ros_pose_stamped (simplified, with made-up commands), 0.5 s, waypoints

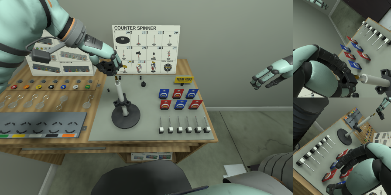R 305 -460 272, 0 0 -100, 16 99 0, 30, tips 13 18 104, 20 61 105, 5 61 105. L 415 45 312, 18 -1 -98, 7 100 0, 15, tips 12 -24 104, 20 -51 106, 6 -52 105. Base. Head -10 48. Camera 109 -16 552, 60 -12 -79, -18 -98 1
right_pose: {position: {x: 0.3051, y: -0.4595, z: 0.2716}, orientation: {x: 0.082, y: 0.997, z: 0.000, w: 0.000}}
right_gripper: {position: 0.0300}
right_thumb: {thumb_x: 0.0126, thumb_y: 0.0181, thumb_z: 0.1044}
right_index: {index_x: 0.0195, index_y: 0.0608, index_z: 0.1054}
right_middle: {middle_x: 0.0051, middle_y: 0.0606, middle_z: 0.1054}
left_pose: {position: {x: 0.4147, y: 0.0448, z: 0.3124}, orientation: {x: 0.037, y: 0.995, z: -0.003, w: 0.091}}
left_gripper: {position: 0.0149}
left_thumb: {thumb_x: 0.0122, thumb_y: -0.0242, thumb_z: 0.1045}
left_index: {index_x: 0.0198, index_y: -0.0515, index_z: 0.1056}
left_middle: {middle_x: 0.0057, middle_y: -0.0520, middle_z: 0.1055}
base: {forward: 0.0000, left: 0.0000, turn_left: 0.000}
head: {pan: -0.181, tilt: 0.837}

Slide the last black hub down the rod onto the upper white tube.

right_pose: {position: {x: 0.3054, y: -0.4595, z: 0.2717}, orientation: {x: 0.082, y: 0.997, z: 0.000, w: 0.000}}
right_gripper: {position: 0.0299}
right_thumb: {thumb_x: 0.0128, thumb_y: 0.0175, thumb_z: 0.1045}
right_index: {index_x: 0.0205, index_y: 0.0599, index_z: 0.1054}
right_middle: {middle_x: 0.0050, middle_y: 0.0606, middle_z: 0.1054}
left_pose: {position: {x: 0.3863, y: 0.0348, z: 0.3103}, orientation: {x: 0.080, y: 0.993, z: -0.010, w: 0.085}}
left_gripper: {position: 0.0003}
left_thumb: {thumb_x: 0.0142, thumb_y: -0.0394, thumb_z: 0.0999}
left_index: {index_x: 0.0184, index_y: -0.0426, index_z: 0.1027}
left_middle: {middle_x: 0.0051, middle_y: -0.0444, middle_z: 0.1024}
